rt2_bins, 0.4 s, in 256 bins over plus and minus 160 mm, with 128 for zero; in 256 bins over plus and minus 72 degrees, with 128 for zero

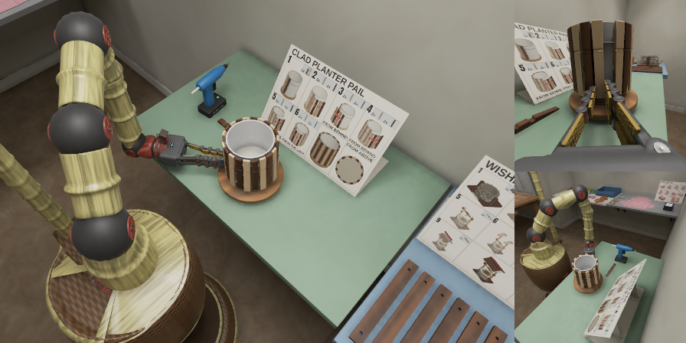R 425 75 71, 54 -84 0, -84 -54 0, 18. Base. Camera 23 -472 1001, 40 38 -83, 69 -72 0

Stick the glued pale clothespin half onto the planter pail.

0 128 128 128 128 127 128 190 128 128 128
